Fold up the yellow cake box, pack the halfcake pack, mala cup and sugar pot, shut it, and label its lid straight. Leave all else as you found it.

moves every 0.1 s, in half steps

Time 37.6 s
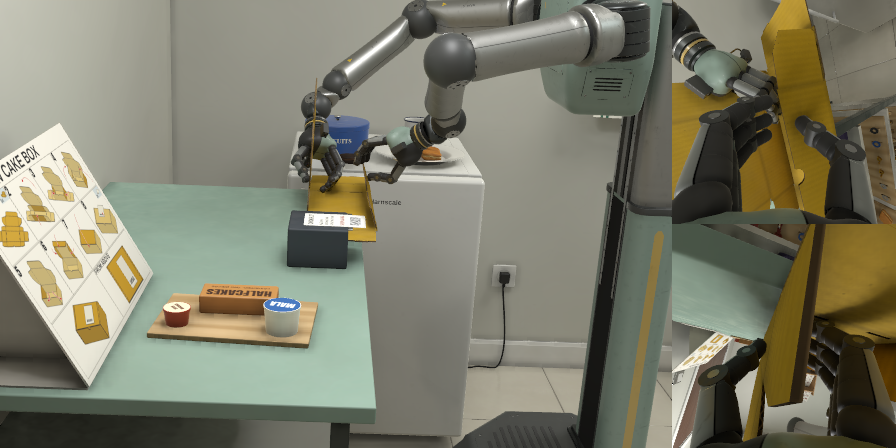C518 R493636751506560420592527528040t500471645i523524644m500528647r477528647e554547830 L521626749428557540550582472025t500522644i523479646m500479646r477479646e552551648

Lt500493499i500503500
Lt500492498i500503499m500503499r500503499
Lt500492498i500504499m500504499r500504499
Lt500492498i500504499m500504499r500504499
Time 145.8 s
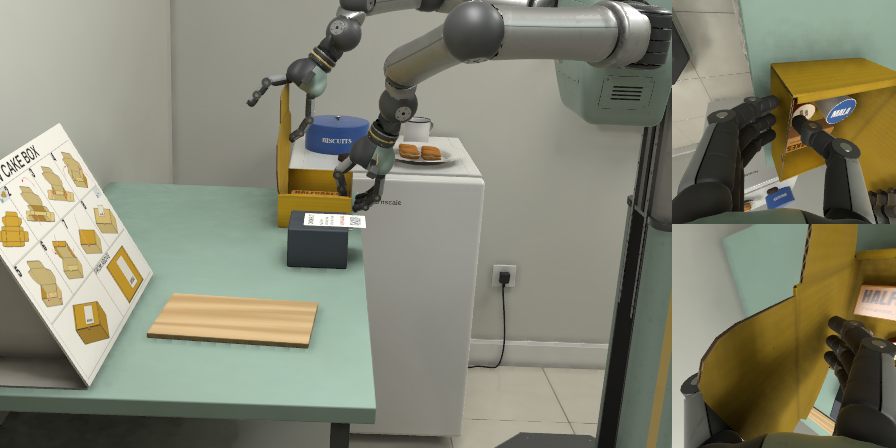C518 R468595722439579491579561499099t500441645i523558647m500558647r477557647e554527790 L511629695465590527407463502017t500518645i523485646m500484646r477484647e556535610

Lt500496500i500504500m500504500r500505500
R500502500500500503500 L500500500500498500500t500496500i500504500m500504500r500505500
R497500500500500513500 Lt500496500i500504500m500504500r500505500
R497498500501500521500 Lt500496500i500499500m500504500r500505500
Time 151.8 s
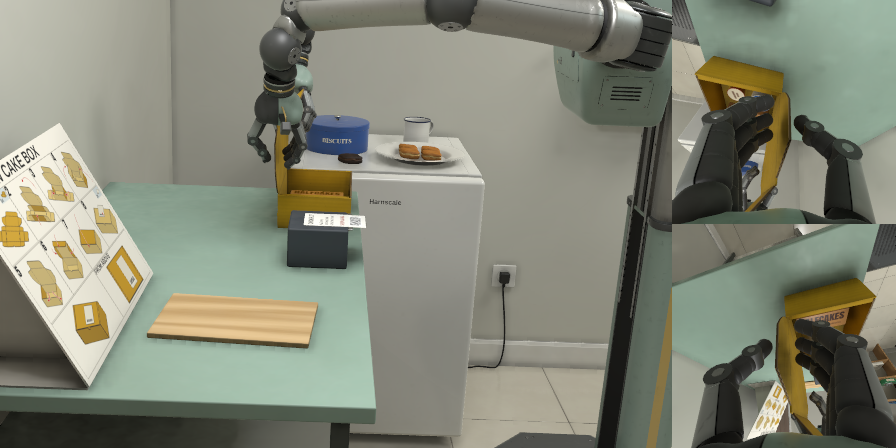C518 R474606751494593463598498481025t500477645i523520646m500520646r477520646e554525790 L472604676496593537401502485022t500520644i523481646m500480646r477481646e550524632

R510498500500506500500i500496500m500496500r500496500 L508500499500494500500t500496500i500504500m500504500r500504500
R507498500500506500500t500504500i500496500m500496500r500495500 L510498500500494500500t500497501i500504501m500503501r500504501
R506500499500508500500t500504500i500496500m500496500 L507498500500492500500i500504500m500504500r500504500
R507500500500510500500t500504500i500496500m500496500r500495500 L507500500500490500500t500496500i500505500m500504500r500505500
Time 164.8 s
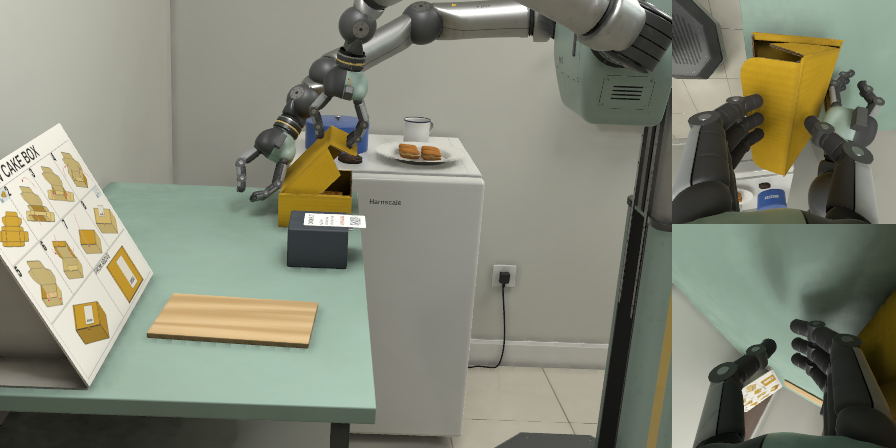C518 R457632707455577455587550499017t500482645i523516646m500517646r477515646e550545775 L501599706485598513401484501047t500533645i523468646m500468647r477469647e555503640

L502526497500500513500
L504528498500500520500
Rr500503501 L507528498500500526500t500499500i500502500m500501500
L506528499500500526500i500503500
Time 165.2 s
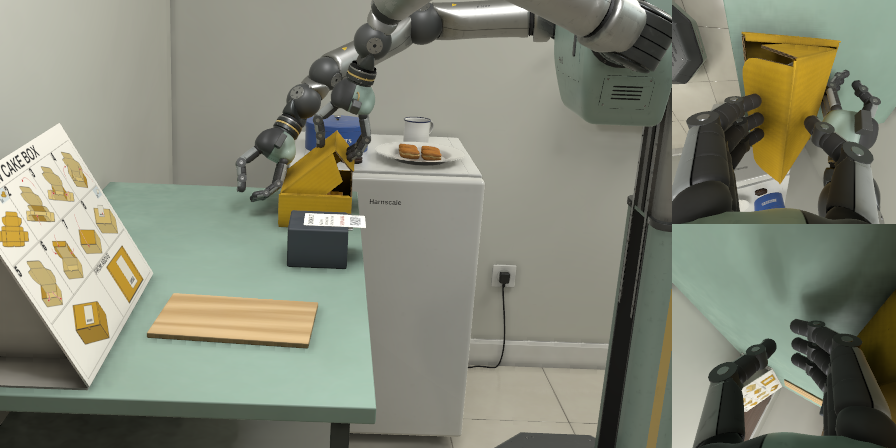C518 R457632707455577455587550499017t500482645i523516646m500517646r477515646e550544775 L502605706470595513405470502047t500533645i523466647m500469647r477469647e555505637

L504526498500500523500t500498500i500501500m500502500r500502500
L501526498501500521500t500498500r500501500e496510502
Rr500503500 L498524499500500523500t500494499i500503500m500503500r500503500
L498518499500502526500
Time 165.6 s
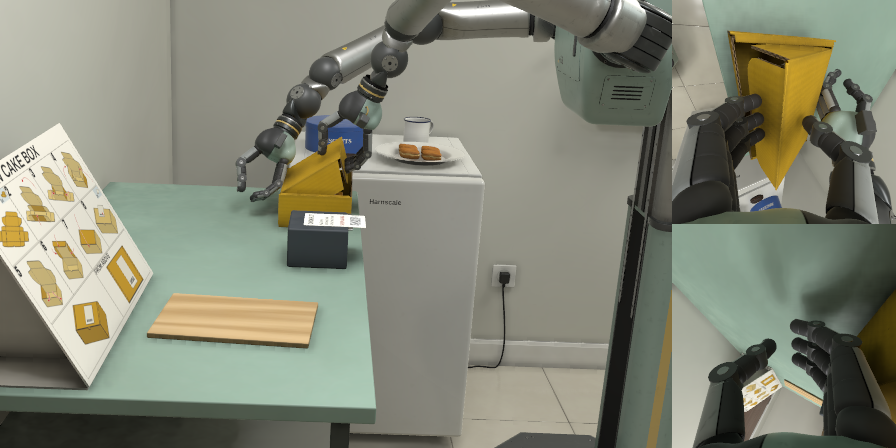C518 R457632707455577455587550499017t500482645i523516646m500517646r477516647e550545775 L502610706456589513411455501043t500530645i523467646m500469647r477470647e554507636

L500516497501500528500t500496499
L502518497500500530500
L506522499500500530500
L510522500500500523500
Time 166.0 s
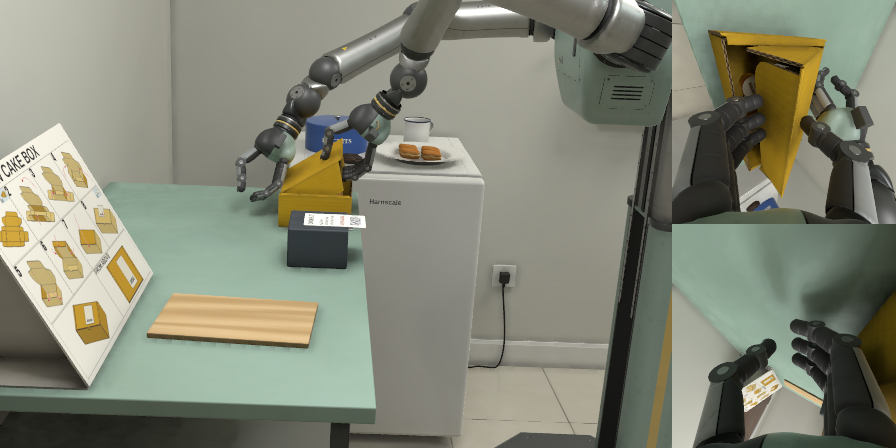C518 R457632707455577455587550499017t500482645i523516646m500517646r477516646e550545775 L502614706439578513421438501040t500528644i523468646m500470647r477471647e553509638

L513522500
Rr500504501 L511520499499500492500t500496500i500504500m500504500r500503500
L511516499500500474500i500503500
L511508499500500467500m500504499
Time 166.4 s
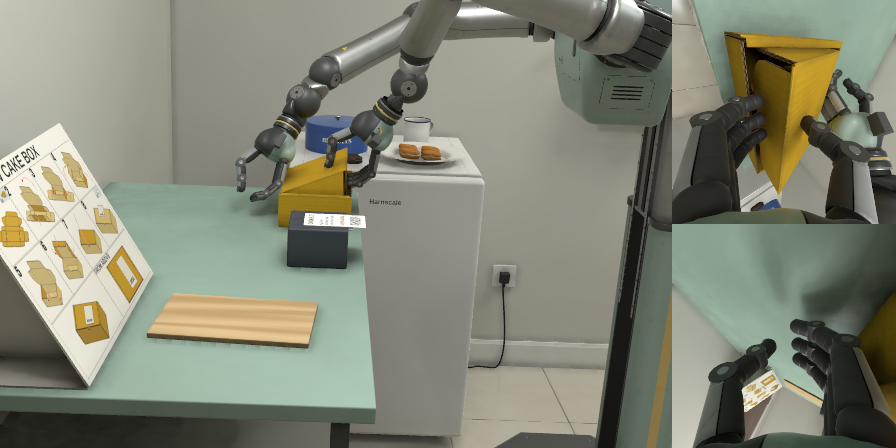C518 R457632707455577455587550499017t500482645i523516646m500517646r477517647e550545775 L505618705446583513416446501040t500528645i523469647m500471647r477473647e552512638

L511504499500500464500t500497499m500503499r500501499
L508502499500500467500t500499500i500501500m500501500r500500499e500500500
Rr500502500 L508502499501500473500t500500499i500499500m500499500r500499500
Rr500501500 L508502499500500480500t500501500i500498500m500498501r500498501
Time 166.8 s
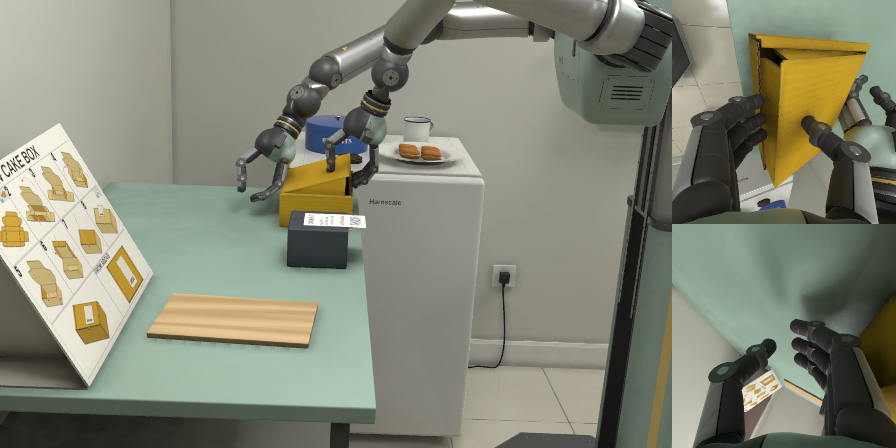C518 R457632707455577455587550499017t500482645i523516646m500517646r477519647e550544775 L507618705466593513406465501041t500530645i523469647m500472647r477473646e553511636

L507502500500500487500i500499500m500498500
Rr500500499 L506502499r500499500
Rr500499499 Lt500498500i500502500m500499500
hold
Rr500499500 Lt500497499
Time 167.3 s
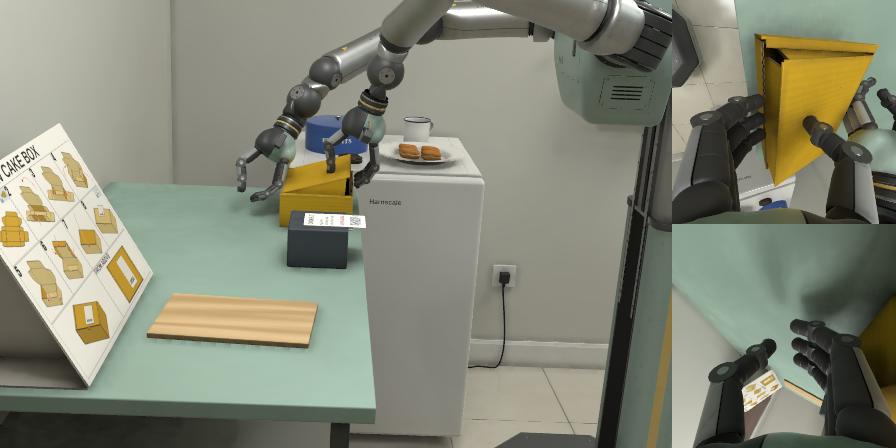C518 R457632707455577455587550499017t500482645i523516646m500517646r477518646e550544775 L507619705469594513405469501044t500532645i523470647m500470647r477471647e553512636

L503502500500500497500t500499499i500498500m500498500r500498500
L507506500499500489500m500497500
L514512501500500480500t500499500r500498500
L512516501500500477500
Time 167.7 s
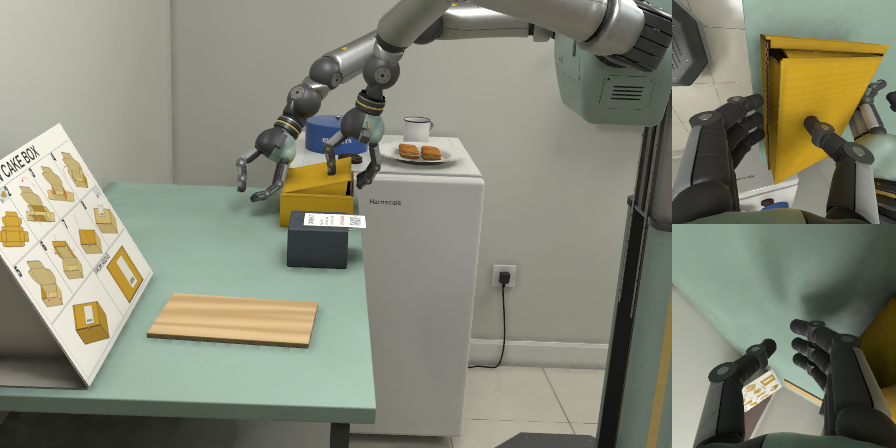C518 R457632707455577455587550499017t500482645i523516646m500517646r477517646e550544775 L509620706477596513403476501047t500533644i523468647m500468647r477470647e552513637

L506518499499500479500
L506522499499500484500
L506524499500500487500
L504516498
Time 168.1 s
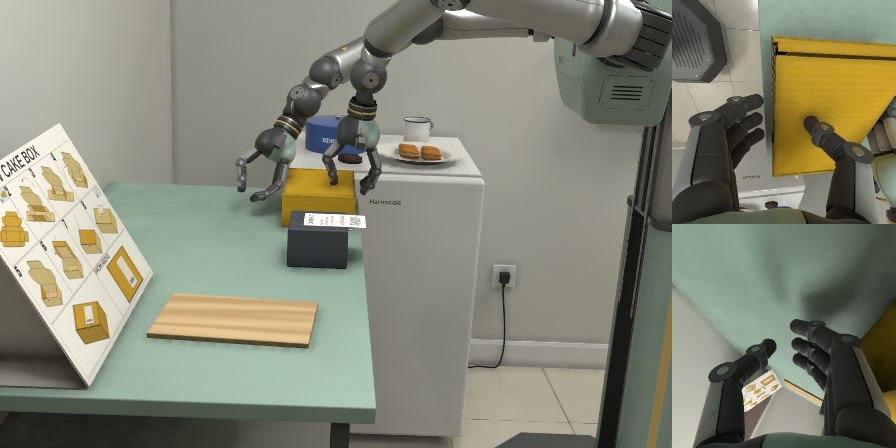C518 R457632707455577455587550499017t500482645i523516646m500517646r477517646e550544775 L509624706489599513401489501048t500533644i523468647m500467647r477469647e551517640

R503492502501500498500t500498500i500503500m500502500r500502500 L504500498
R501460508509504495500t500494500i500506500m500506500r500505500 L508470493
R501426518516506489500t500491500i500509500m500509500r500508500 L512444484500500503500i500502500m500502500r500502500
R515410527519506489500t500489500i500511500m500511500r500510500 L523458450501500521500t500496501i500505500m500506500r500505500e521464433
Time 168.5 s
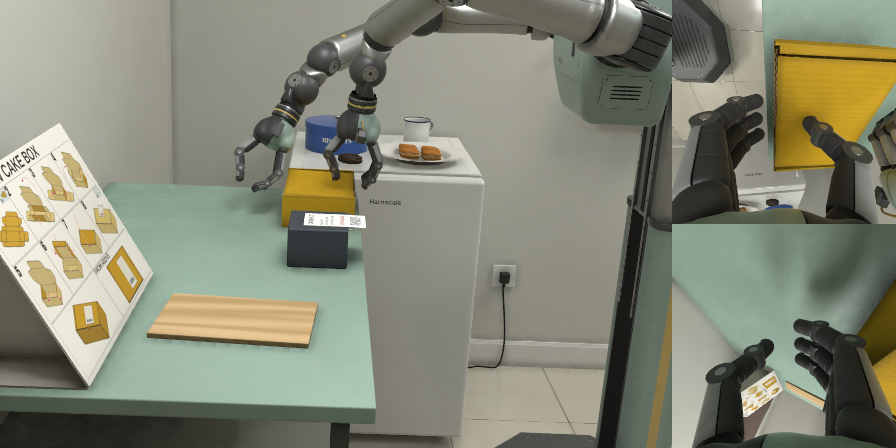C518 R456624709457581461589547500026t500478645i523521646m500521646r477521646e550537774 L510619704489599513401489502046t500531644i523468647m500467647r477469647e552513637

R530418533520506487500t500488500i500512500m500511500r500512500 L536494417504502541500t500493501i500509500m500509500r500508500e529478396
R540436546520508487500t500488500i500512500m500512500r500512500 L542510403507504550500t500491501i500511500m500511500r500510500e534502380
R545456560520508487500t500489500i500510500m500510500r500510500 L542514403507504553500t500495500i500505500m500506500r500505500e539542368
R547476574521508486500t500493500 L539516407507504553500t500494500i500505500m500506500r500505500e551582355
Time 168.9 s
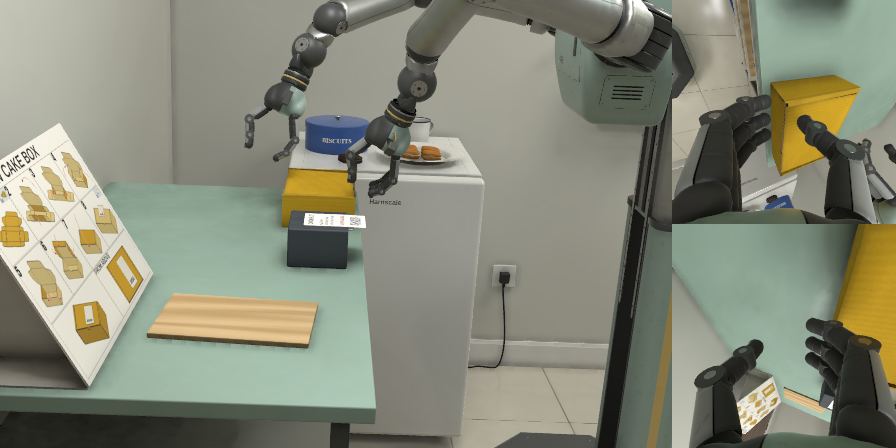C518 R464610720463590476592539500052t500465645i523535646m500534646r477534646e552523778 L518619684456588517411455502029t500524645i523478647m500478647r477479647e559514611

R544488574520506487500 L534514413507504550500t500496499i500502500m500502500r500502500e569590358
R538494559515504491500 L528510428505502539500t500491497i500505499m500505498r500504499
R529496545510504493500e505480504 L520506447504500528500t500499500i500501500m500501500r500501500
R525494540510504493500e504484498 L515504458502502524500t500496499i500502499m500503499r500502499e577560423
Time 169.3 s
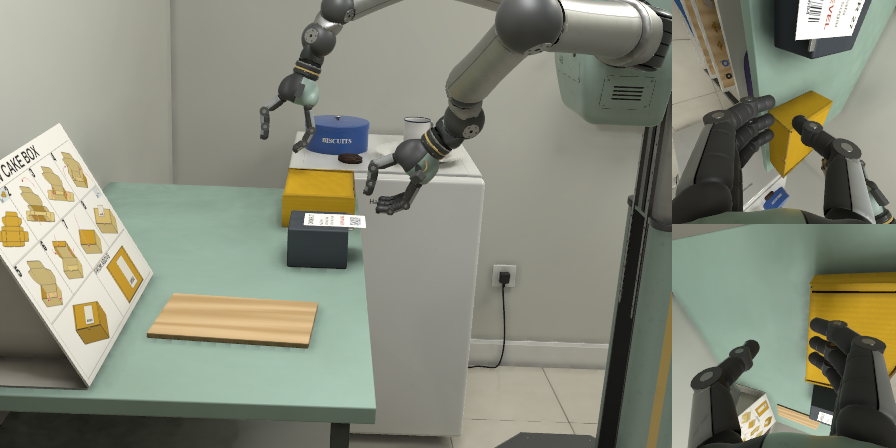C518 R472609733469594488595532500059t500461645i523538646m500538646r477537646e554516783 L523621668432571521428431501019t500518644i523481646m500482646r477482646e575529585

R523494538509504495500e503490502 L513506460502502524500t500502501i500500501m500500501r500500501e586570428
R527496541509504495500e500498503 L510506447502500524500e597576433
R531494549512504491500e505486509 L504506430500500526500e605574439
R535492552512504491500 L500506424502500527500e599562457
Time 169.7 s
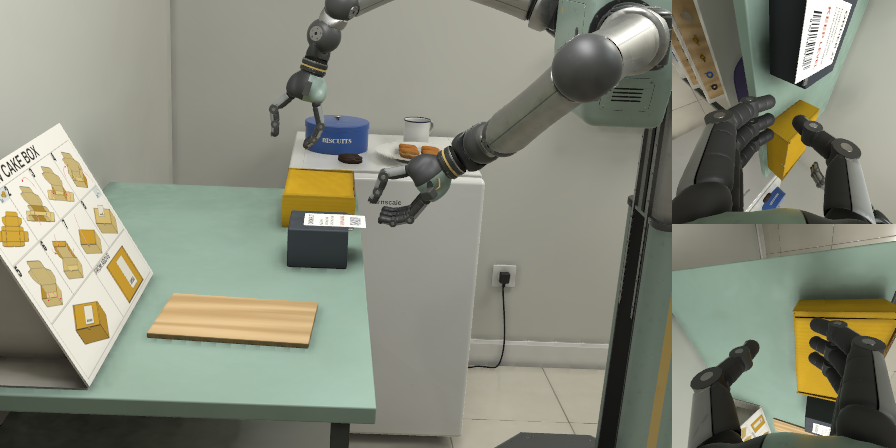C518 R478608742473596496596527500059t500461645i523538646m500538646r477537646e556513785 L524623656422559521440420500020t500519645i523481647m500481647r477481647e596545570

R523492538509504495500 L498504428500500526500e574536473
R509500517 L497506442500500520500i500500499e552526485
L497502462501500516500
L500500477500500510500
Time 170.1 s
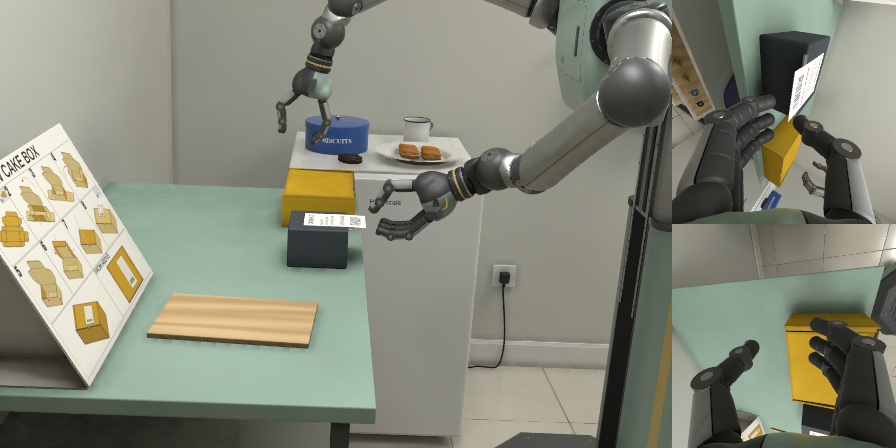C518 R481607747476597501597524499059t500461645i523538646m500538646r477537646e556511787 L524624642414546521453412500020t500520645i523482646m500481647r477481647e609551565

L500500490
hold
hold
hold
R503498502
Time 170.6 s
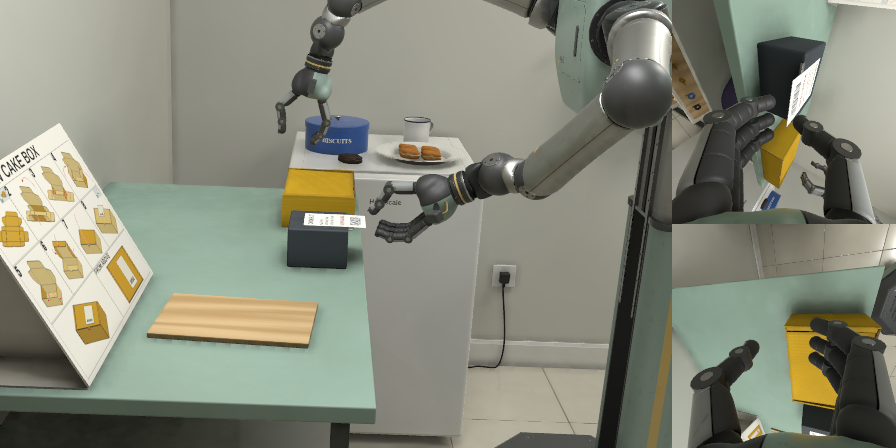C518 R481607747476597501597524499059t500461645i523538646m500538646r477537646e556511786 L523624640413545521454411500020t500520645i523481646m500481647r477481647e610551565

hold
L499498504
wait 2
L503498502
hold
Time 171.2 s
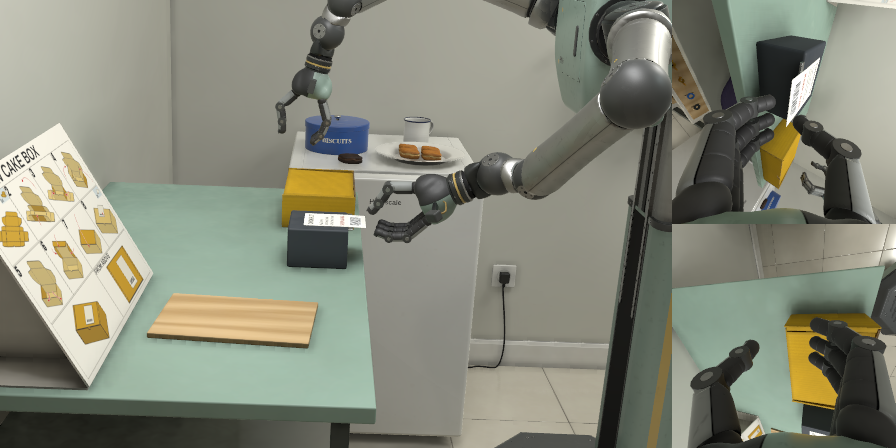C518 R481607747476597501597524499059t500461645i523538646m500538646r477537646e557511787 L523624641413545521454411500020t500520645i523481646m500481647r477481647e610551565

L500498500
L488498496e502506501
L476498492e502506501
L473498489502498501500e496504502
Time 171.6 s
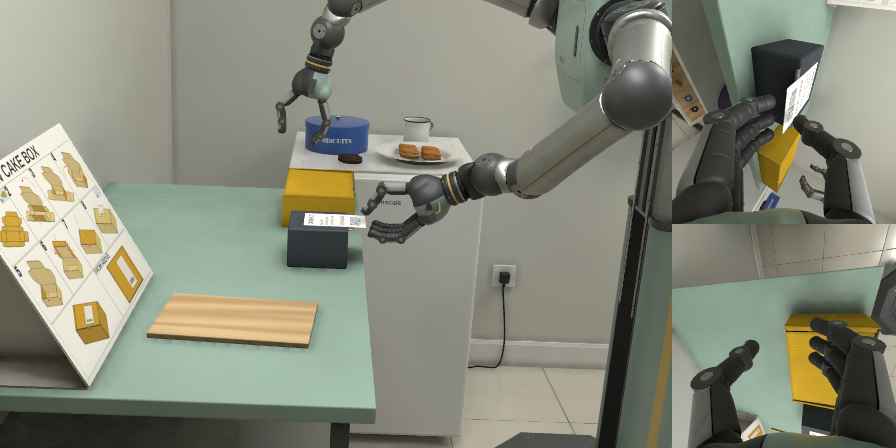C518 R481607747476597501597524499059t500461645i523538646m500538646r477537646e557511787 L519624639413545520454411500020t500520645i523481646m500481647r477481647e610551565

L479498491
L490498497
hold
hold
Lt500498500i500502500m500504499r500504499
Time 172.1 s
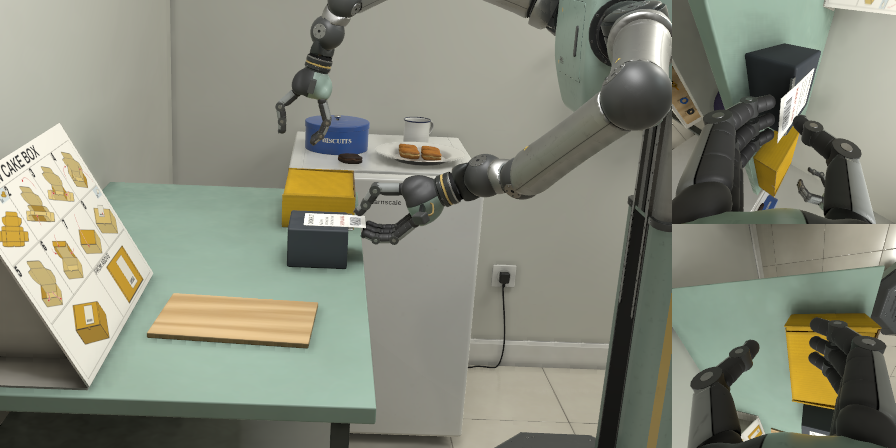C518 R481607747476597501597524499059t500461645i523538646m500538646r477537646e557511787 L517624638413544520455411499020t500520645i523481646m500481647r477482647e610551565

Lt500496500i500504500m500506499r500506499
Lt500496500
Lt500496500i500504500m500505500r500505500
Lt500496500i500504500m500504500r500504500
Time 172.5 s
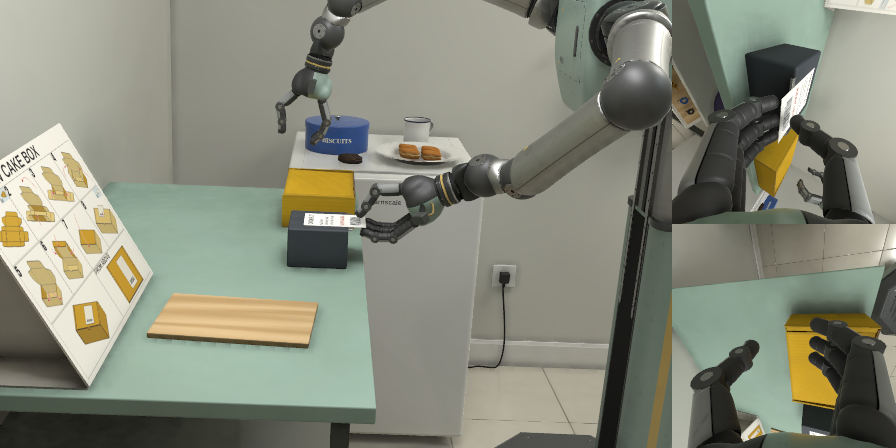C518 R481607747476597501597524499059t500461645i523538646m500538646r477537646e557511787 L517624638413544520455411499010t500516645i523486646m500488646r477488646e610551565

Lt500496500i500504500m500504500r500504500
Lt500496500i500504500m500504500r500505500
Lt500496500i500504500m500504500
Lt500496500i500504500m500504500r500505500
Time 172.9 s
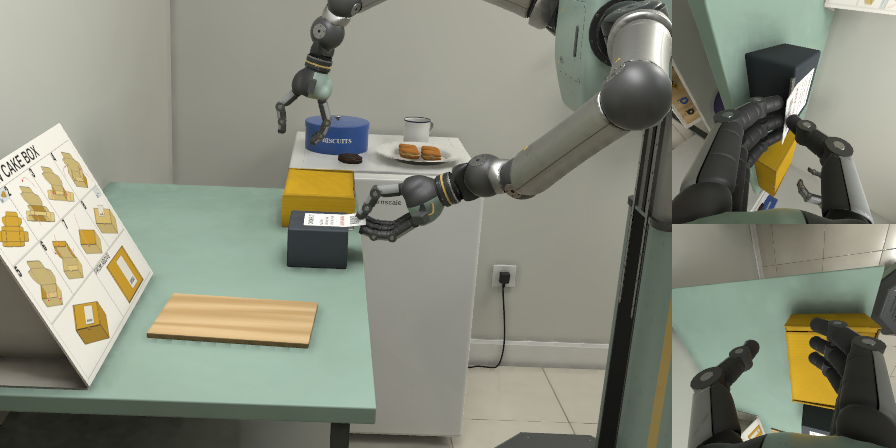C518 R481607747476597501597524499059t500461645i523538646m500538646r477537646e557511787 L517624638413544520455411499001t500511645i523490646m500492646r477492647e610551565

Lt500496500i500504500m500504500r500504500
Lt500496500i500505500
Lt500499500i500500499m500501500r500501500
Lt500495497i500501499m500502498r500503498
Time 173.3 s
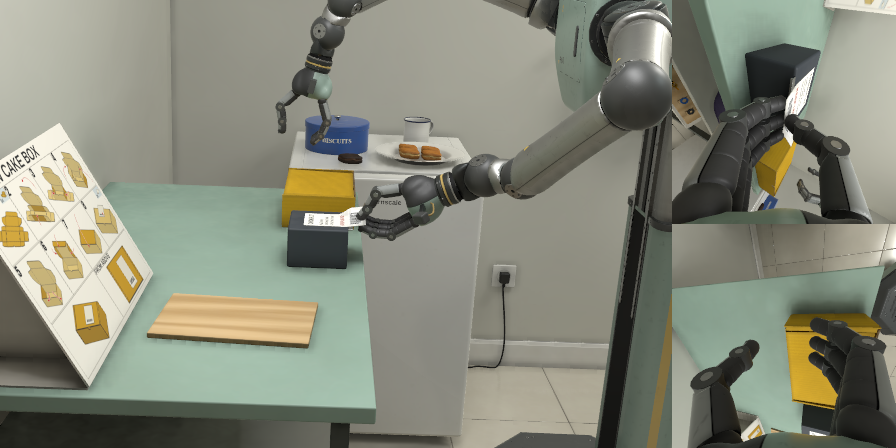C518 R481607747476597501597524499059t500461645i523538646m500538646r477537646e557511787 L517624638413544520455411499000t500510645i523494646m500494647r477494647e610551565

Lt500492495i500502498m500504497r500505497
Lt500490495i500503499m500505498r500506497
L506492502m500505498
L512476501
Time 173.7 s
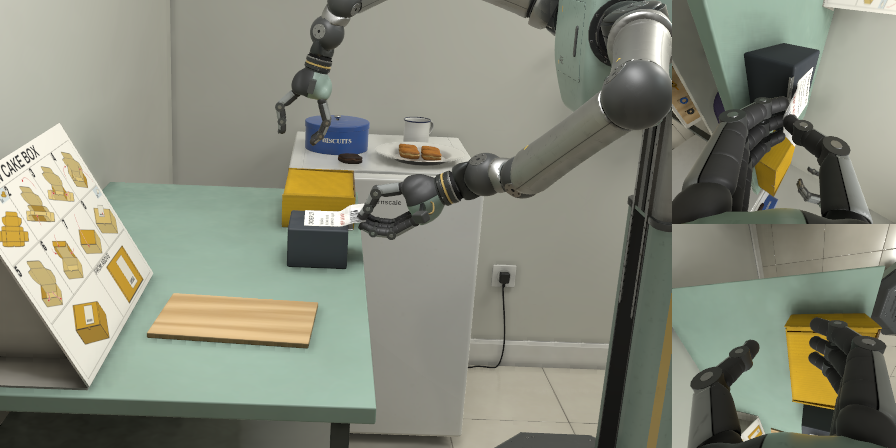C518 R480607747476597501597524499059t500461645i523538646m500538646r477537646e557511787 L517623638413544520455411499000t500507644i523496645m500493646r477497645e610551565

L514450508m500506498r500504499
L513418523t500494497m500507497r500501500
L508414549t500496499i500499501r500499501
L497448589
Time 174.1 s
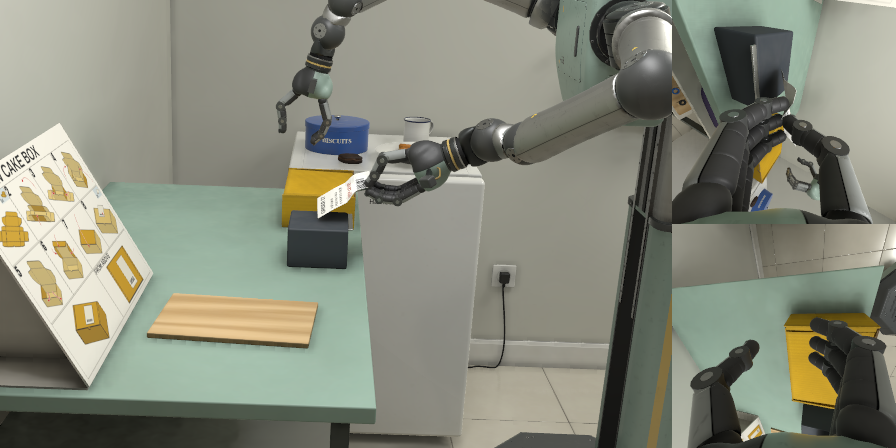C518 R481607747476597501597524499059t500461645i523538646m500538646r477537646e557511787 L519608645412544520455411499000t500507644i523496645m500493646r477497646e614547563

L486482616e379534546
L482496628r500501499
L481498629499500502500t500495498i500501499
L485498627e382548594
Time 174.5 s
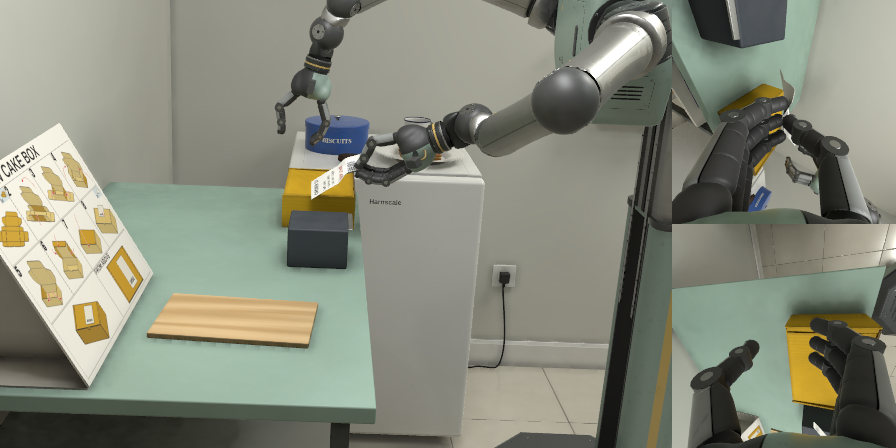C518 R480607747476597501597524499059t500461645i523538646m500538646r477537646e556511786 L515608673413544520455411499000t500507644i523496645m500493646r477497646e588556577

L488496624e392534601
L484500626
L479506625
L476508623
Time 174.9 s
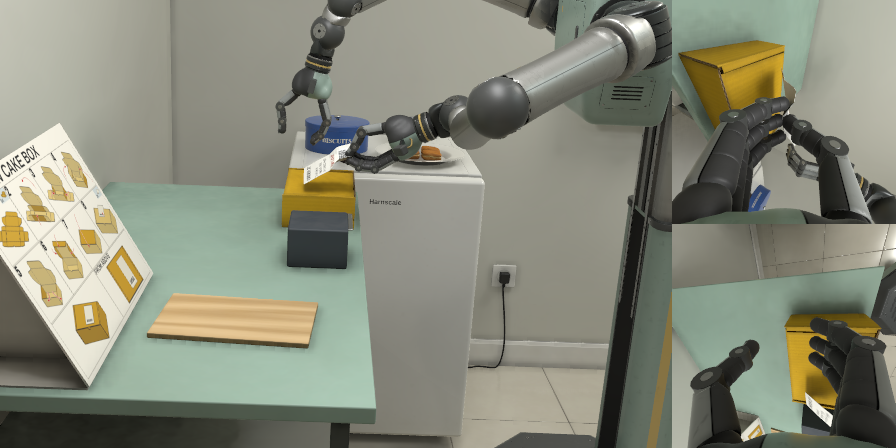C518 R481607747476597501597524499059t500461645i523538646m500538646r477537646e557511787 L510608700412544520455411499000t500507644i523496645m500493646r477497645e567564600

L479508610500502500500m500509497r500501500
L485506582t500494497i500501500
L491504554t500493497m500510496r500502500
L497502533m500509496
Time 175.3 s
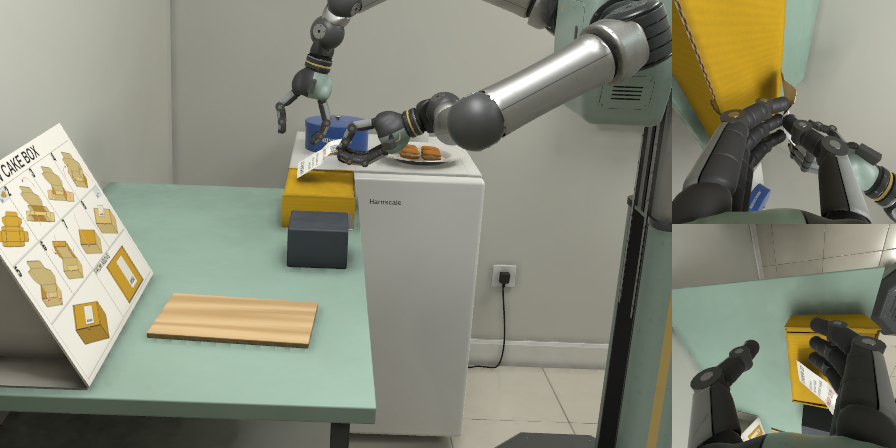C518 R481607747476597501597524499059t500461645i523538646m500538646r477537646e557511787 L506609717413544520455411500000t500507644i523497645m500493647r477497646e562573617

L499502517t500495498i500500501m500508496r500501500
L502500507
hold
hold
hold
